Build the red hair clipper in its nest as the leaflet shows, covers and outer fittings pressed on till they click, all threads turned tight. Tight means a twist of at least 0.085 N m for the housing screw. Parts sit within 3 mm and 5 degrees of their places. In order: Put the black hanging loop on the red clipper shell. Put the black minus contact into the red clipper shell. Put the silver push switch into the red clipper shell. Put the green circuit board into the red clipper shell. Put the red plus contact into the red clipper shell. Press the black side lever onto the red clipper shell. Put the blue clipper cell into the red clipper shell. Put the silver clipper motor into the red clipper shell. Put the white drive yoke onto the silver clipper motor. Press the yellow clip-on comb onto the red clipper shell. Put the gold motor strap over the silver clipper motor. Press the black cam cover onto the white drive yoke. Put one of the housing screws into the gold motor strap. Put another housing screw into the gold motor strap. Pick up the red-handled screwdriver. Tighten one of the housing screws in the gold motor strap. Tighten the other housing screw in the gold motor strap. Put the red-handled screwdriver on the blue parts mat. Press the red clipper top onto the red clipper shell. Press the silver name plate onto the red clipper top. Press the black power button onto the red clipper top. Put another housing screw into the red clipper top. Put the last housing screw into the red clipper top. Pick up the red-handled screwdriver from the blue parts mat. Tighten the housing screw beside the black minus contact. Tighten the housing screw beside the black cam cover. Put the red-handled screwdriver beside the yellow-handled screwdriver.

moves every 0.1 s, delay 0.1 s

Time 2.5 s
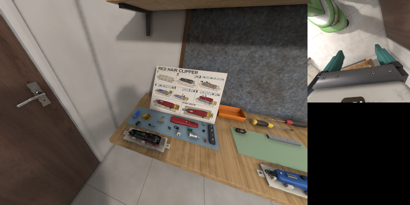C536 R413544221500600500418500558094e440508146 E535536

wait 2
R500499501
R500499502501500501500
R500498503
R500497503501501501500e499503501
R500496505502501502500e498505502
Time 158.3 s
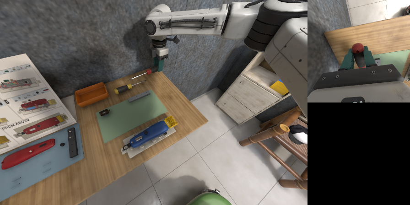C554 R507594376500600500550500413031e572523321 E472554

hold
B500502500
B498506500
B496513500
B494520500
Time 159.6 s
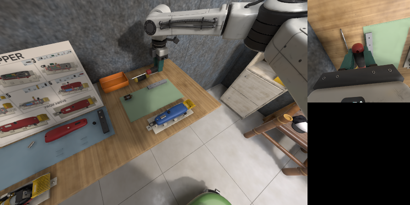C554 R507594376500600500550500413031e575523324 E472554

B484556500
B484557500
R500500500 B484557500
B484555500
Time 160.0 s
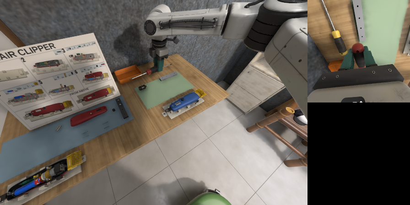C554 R507594376500600500550500413031e575523324 E472554

B485552500
B486549500
B487545500
B488541500
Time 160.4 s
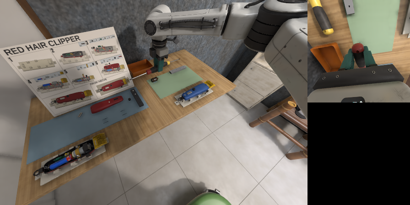C554 R507594376500600500550500413031e574523323 E472554

B490536500
B492530500
B493524500
B495517500
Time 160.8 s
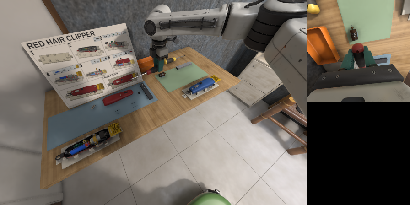C554 R507594376500600500550500413031e573523322 E472554

B497510500
hold
hold
hold
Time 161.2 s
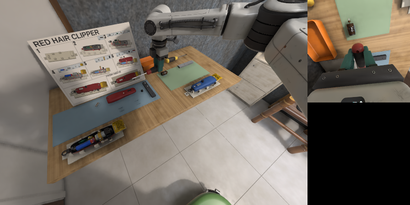C554 R507594376500600500550500413031e572523321 E472554

hold
R496490494506491497500
R491480489512480494500
R487470484517472490500
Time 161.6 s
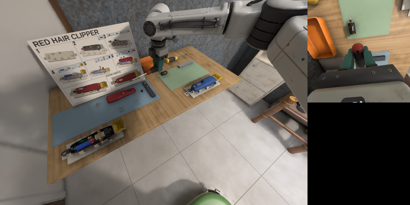C554 R506592375503600506558503418031e573522321 E472554

R486465481520467487500e501464495
R483463479521465486500e500461493
R482464479520465487500
R480468479520466491500
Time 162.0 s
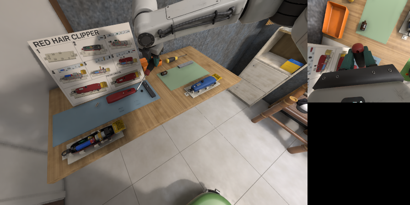C554 R499577367510592539590508457031e574508319 E472554

R479470479521466496500
R479473480522467499500e521500495
R479475480524469501500e523512497
R477478479526472503500
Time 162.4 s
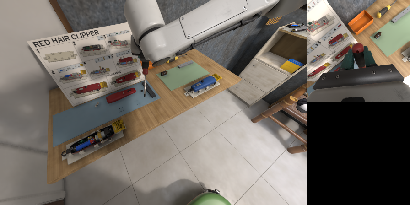C554 R490565358489574566599507508031e579502316 E472554

R475481477527474505500
R474487475527477508500
R475492474527480510500
R476498472527483513500
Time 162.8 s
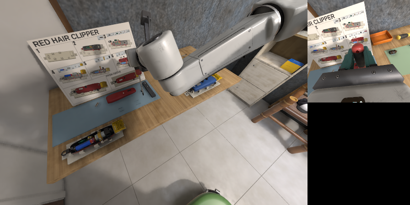C554 R480558348457542580589504545031e585509316 E472554

R476503472526485514500
R482511478519490511500
R491517488511495506500
R497514496
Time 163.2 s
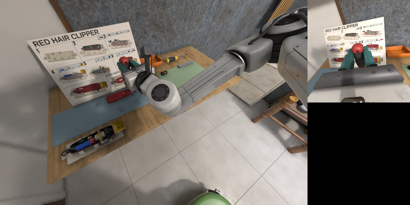C554 R472561337439508579579501561031e583529319 E472554

hold
R500501500
hold
R500500500500500500505
R500503500
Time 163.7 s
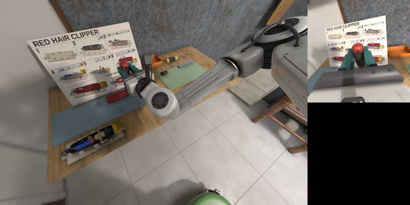C554 R471563337438505578578500562031e581534319 E472554

R500509500
R500512500
R500510500
R500507500
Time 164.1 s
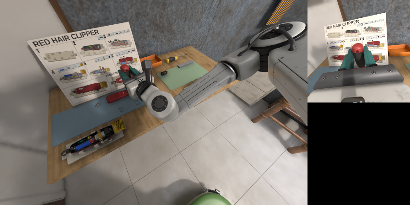C554 R471567337438505578578500562032e581536319 E472554

R501506500
R501505500497500498500
R500505500493500494500
R500506500487500489500e499474502
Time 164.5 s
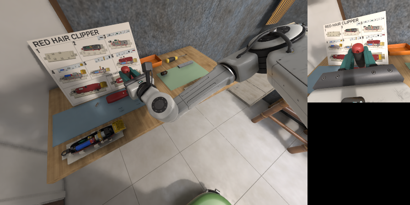C554 R471569337438507578579500562032e581537319 E472554

R500507499483500487500
R502508499481500485500
R502508498480500484500
R502509498480500484500
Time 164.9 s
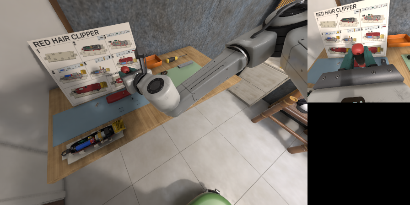C554 R471570337443539572578500562032e581520320 E472554

R502509498480500484500
R503509498480500484500
R503510498480500484500e489463493
R503510498480500484500e490478496
